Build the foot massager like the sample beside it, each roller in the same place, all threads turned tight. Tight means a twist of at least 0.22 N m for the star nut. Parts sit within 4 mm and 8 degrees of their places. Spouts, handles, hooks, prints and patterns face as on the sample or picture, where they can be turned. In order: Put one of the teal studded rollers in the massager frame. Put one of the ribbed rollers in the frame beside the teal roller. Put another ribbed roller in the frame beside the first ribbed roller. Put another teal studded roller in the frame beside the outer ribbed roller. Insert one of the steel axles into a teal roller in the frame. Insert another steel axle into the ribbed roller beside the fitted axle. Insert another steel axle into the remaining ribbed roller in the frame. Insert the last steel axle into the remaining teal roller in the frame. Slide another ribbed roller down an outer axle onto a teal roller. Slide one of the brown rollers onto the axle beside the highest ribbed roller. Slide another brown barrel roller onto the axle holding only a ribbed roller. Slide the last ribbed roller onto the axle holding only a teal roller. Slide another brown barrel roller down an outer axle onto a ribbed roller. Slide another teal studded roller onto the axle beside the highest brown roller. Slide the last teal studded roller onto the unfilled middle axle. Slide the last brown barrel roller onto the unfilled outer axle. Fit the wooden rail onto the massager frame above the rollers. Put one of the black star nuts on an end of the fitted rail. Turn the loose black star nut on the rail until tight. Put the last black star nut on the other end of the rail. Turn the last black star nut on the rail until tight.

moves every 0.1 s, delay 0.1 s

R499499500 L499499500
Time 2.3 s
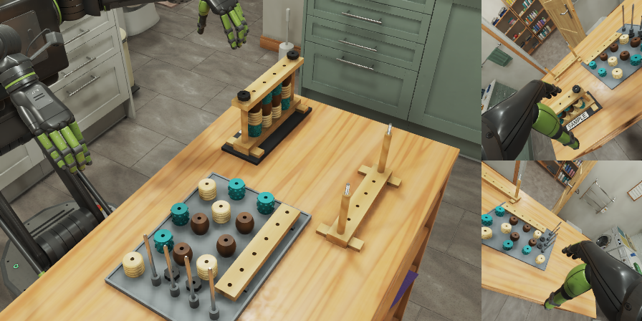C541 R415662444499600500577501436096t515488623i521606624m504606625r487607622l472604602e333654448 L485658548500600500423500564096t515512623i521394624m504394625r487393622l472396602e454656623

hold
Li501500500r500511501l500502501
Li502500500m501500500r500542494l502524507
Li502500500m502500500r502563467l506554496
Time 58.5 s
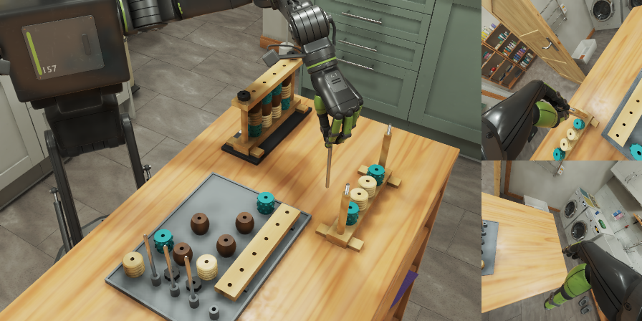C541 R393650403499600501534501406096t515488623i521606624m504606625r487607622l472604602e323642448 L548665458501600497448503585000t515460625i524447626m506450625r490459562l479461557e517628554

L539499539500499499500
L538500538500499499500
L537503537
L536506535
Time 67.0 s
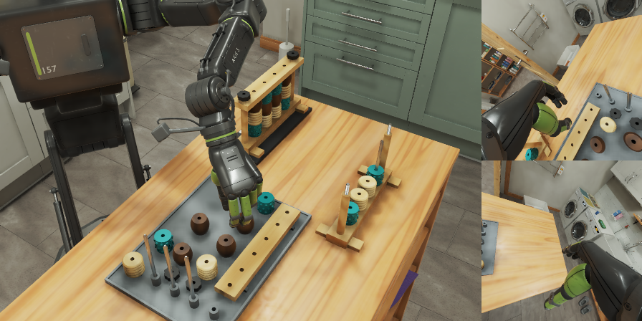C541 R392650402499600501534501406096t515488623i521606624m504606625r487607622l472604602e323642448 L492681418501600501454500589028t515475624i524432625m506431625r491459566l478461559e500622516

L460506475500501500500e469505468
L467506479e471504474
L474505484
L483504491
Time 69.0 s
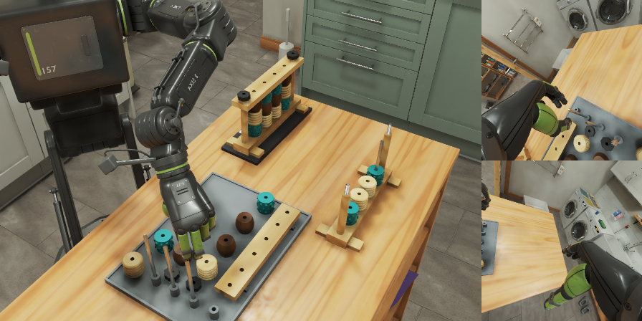C541 R392650402499600501534501406096t515488623i521606624m504606625r487607622l472604602e323642448 L474686405501600501455499589028t515475624i524432625m506431625r491459566l478461559e484626500

L499517499
L499520500
L500519501
L500514502
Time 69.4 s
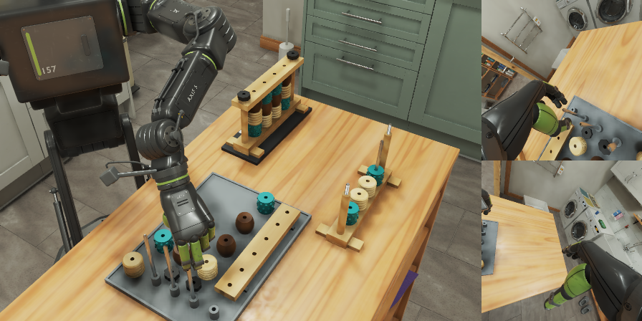C541 R392650402499600501534501406096t515488623i521606624m504606625r487607622l472604602e323642448 L473694404501600501455500589028t515475624i524432625m506431625r491459566l478461559e484631498

L500508502
hold
L500500502
hold
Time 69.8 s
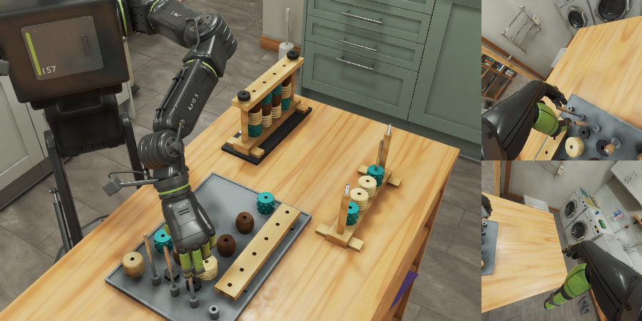C541 R392650402499600501535501406096t515488623i521606624m504606625r487607622l472604602e323642448 L473698404501600500455500589028t515475624i524432625m506431625r491459566l478461559e484632498

hold
L500499501500499500500t500495500i500504500m500505500
hold
Li500504500m500505500
L500498502t500496500i500504500m500505500
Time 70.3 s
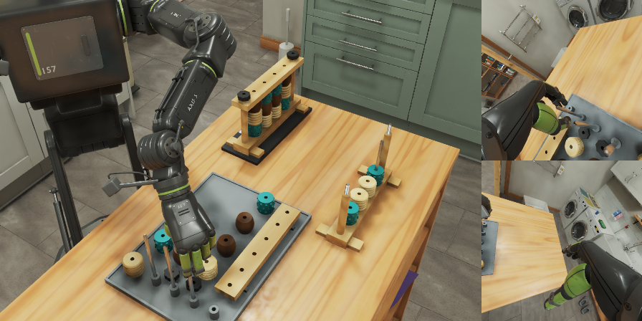C541 R392650402499600501534501406096t515488623i521606624m504606625r487607622l472604602e323642448 L473698404501600500454500589020t515471624i524435625m506436625r491459566l478461559e484632498

Lt500496500i500504500m500505500
Li500505500m500505500
Lt500496500i500505500m500505500
Lt500496500i500505500m500505500
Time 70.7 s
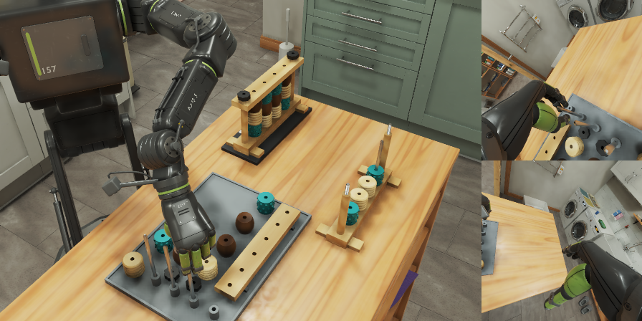C541 R392650402499600501534501406096t515488623i521606624m504606625r487607622l472604602e323642448 L473698404501600500454500589010t515466624i524441625m506443625r491459566l478461559e484632498

Lt500496500i500505500m500505500
Lt500496500i500505500m500505500
Lt500496500i500505500m500504500
Lt500499499i500501499m500501499
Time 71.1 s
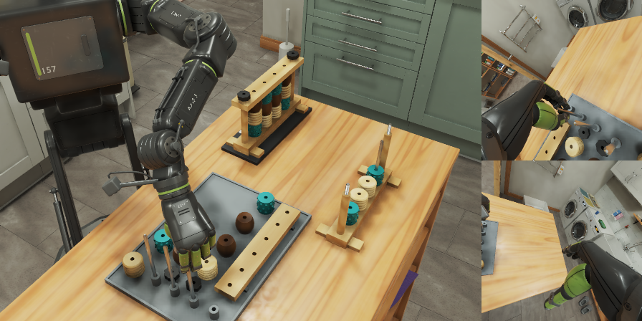C541 R392650402499600501534501406096t515488623i521606624m504606625r487607622l472604602e323642448 L473698404501600500454500589000t515463625i524446626m506448626r491459566l478461559e484632498

Lt500497499i499501499m500501499r500500498l501500499
Ll501500498
Lt500496499i499503499m500502499r499500497
Ll500500498
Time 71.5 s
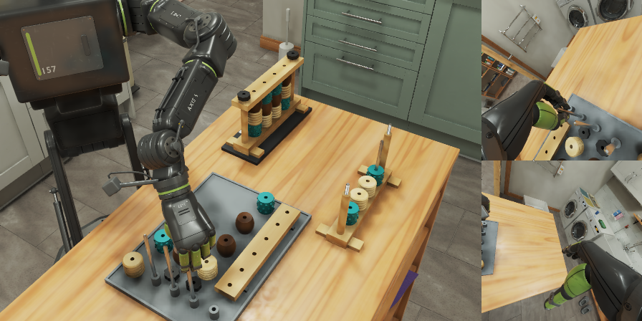C541 R392650402499600501534501406096t515488623i521606624m504606625r487607622l472604602e323642448 L473698404501600500454500589000t515462624i524446625m506448625r491460564l479461558e484632498

L500495502
L500490502r500499499e497494499
L500481501
L500475502
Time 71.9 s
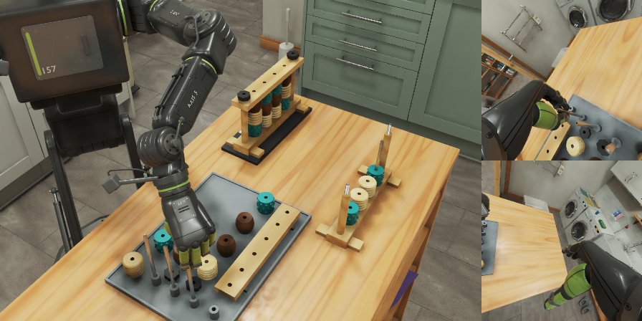C541 R392650402499600501535501406096t515488623i521606624m504606625r487607622l472604602e323642448 L473695404501600500454500589000t515462624i524446625m506448625r490459562l479460556e484631498

L504472505
L511472510
L521472517
L530473524e522486523
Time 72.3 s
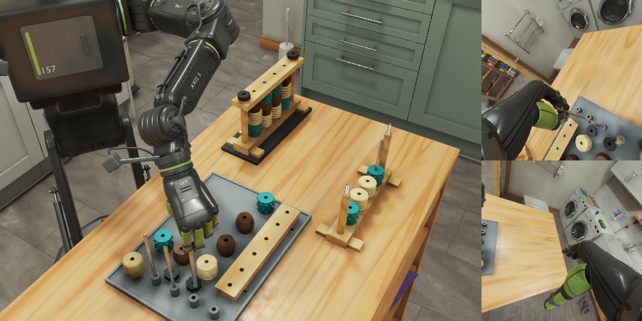C541 R392650402499600501534501406096t515488623i521606624m504606625r487607622l472604602e323642448 L478683407501600500454500589000t515462624i524446625m506449625r490459562l479460556e488624503

L537475528499500500500e525486527
L540477530499499500500
L541480531
L541483532500499500500
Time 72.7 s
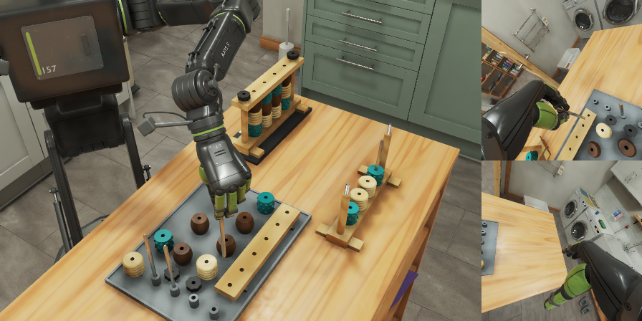C541 R392650403499600501534501406096t515488623i521606624m504606625r487607622l472604602e323642448 L492674418501600499453501588000t515462624i524446625m506449625r490459562l479460556e496620514

L541485532500498500500
L541486532e519500532
L542488532500499500500e517501531
L542489532499499500500e516504531
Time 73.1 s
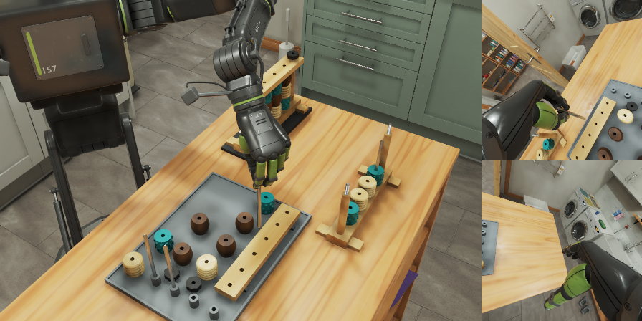C541 R393650402499600501534501406096t515488623i521606624m504606625r487607622l472604602e323642448 L512668433501600498452502587000t515462624i524446625m506449625r490459562l479460556e508620532

L542491532499498500500e514506530
L542493532e512508528
L542494532500499500500e511509526
L542494532500499499500e509509525
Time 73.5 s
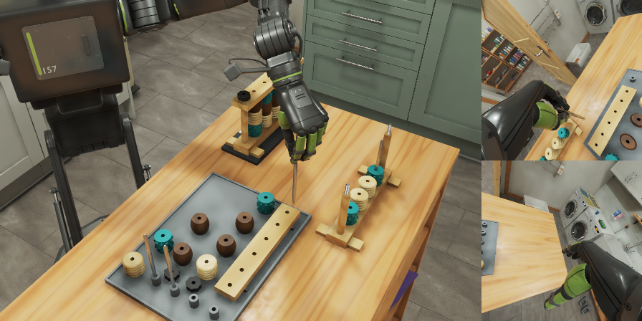C541 R393650403499600501534501406096t515488623i521606624m504606625r487607622l472604602e324642448 L528666445501600497450503587000t515462624i524446625m506449625r490459562l479460556e513622543

L542496532500498499500e507508523
L542498532500498500500
L542499532
L541501531499499500500
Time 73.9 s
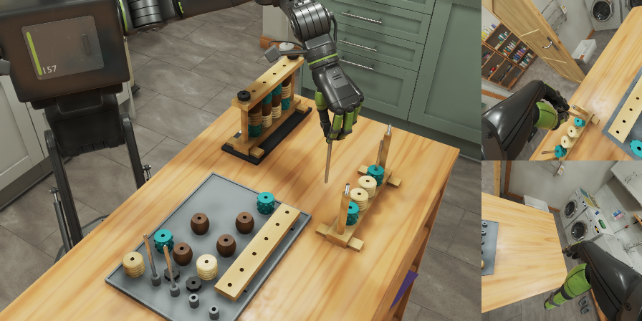C541 R393650403499600501534501406096t515488623i521606624m504606625r487607622l472604602e324642448 L547665459501600497448503585000t515462624i524446625m506449625r490459562l479460556e516626554

L540504530
L538507529500499499500
L533510526500499499500
L528511522e501505506
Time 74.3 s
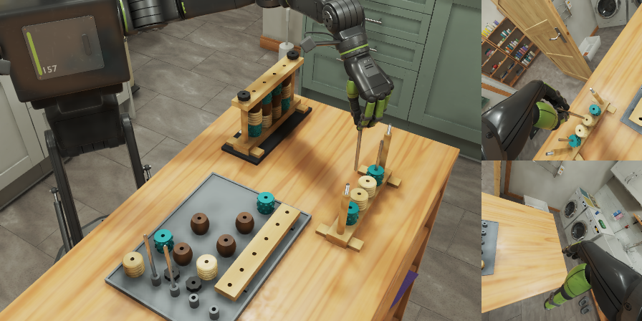C541 R393650403499600501534501406096t515488623i521606624m504606625r487607622l472604602e324642448 L564668472501600497447504585000t515462624i524446625m506449625r490459562l479460556e518631561

L521512517
L515512512
L508511508500499500500
L504509505
